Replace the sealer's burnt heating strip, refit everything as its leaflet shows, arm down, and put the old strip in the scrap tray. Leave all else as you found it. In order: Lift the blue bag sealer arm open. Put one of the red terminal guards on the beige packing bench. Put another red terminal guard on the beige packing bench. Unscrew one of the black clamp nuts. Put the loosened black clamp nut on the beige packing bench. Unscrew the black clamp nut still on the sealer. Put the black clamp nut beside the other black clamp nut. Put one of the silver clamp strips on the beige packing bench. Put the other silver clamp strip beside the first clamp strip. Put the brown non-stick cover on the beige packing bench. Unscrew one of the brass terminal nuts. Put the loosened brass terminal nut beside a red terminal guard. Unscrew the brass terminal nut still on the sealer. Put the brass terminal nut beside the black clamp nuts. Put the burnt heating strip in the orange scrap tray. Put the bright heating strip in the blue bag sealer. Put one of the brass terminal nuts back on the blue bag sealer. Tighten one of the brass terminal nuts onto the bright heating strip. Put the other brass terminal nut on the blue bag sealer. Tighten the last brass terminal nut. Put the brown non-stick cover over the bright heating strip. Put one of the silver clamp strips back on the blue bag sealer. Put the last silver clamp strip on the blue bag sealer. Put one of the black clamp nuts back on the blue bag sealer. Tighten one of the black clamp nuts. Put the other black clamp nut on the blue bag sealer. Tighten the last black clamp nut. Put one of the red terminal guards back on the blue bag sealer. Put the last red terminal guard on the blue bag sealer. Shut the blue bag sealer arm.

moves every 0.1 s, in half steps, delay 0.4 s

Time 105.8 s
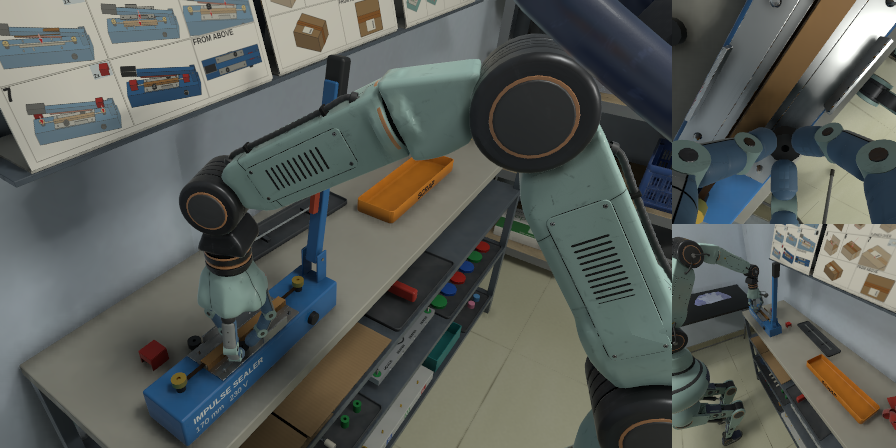C535 R468641376499600501586501448014t500486646i514507646m487508646e544542357

R500498500500550500500t500495500i505503500m495503500
R500500500500592500500t500493500m495503500
R502500500500610500500i503502501
R500500500500614500500m498501501
R500500500500616500500
R500500500500614500500i500501500
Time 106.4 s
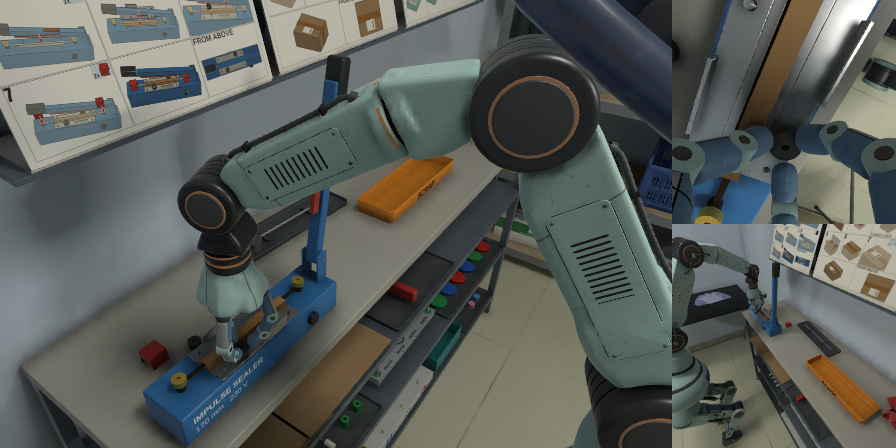C535 R468640376499600500569501428021t500482646i517509646m484510646e544542357

R500500500500616500500
R500500500500616500500
R500500500500616500500
R500500500500614500500
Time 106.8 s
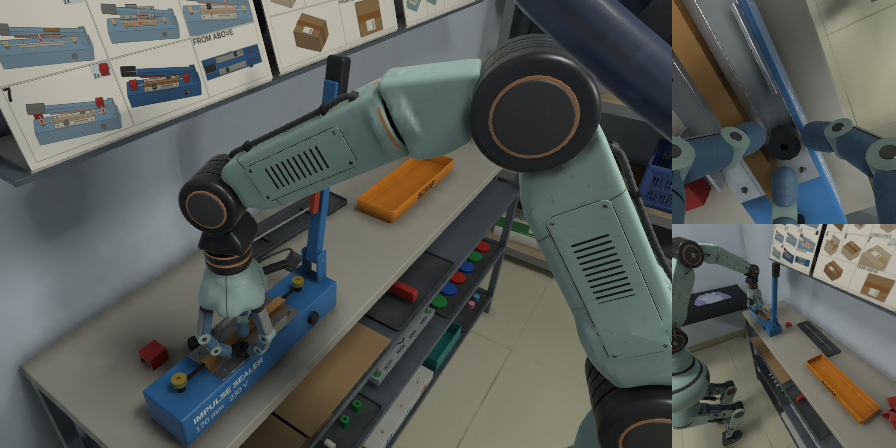C535 R468640376500600500491500400028t500478646i519510647m481511647e545542357

R500500500500614500500
R500500500500614500500
R500500500500616500500
R500500500500614500500
